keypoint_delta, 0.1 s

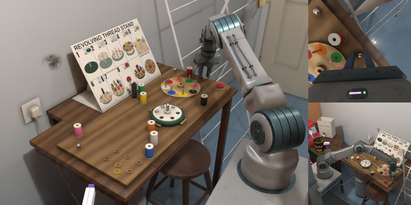R 240 760 1412, -4 99 14, 95 -1 30, 30. Camera 1580, 0 54 84, 100 0 0

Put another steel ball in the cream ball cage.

R500505499500500500500500500
